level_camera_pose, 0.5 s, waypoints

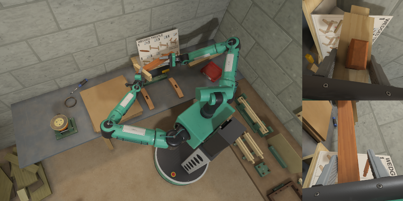R 143 1248 1048, -99 13 -5, -14 -97 18, 54. L -15 1251 933, 21 16 97, -13 -97 19, 56. Base. Camera 1527, 4 88 47, 100 -5 0
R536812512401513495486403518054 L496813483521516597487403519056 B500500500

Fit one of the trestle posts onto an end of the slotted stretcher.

R544810505401515501485403518054 L496812483521515597486403518045
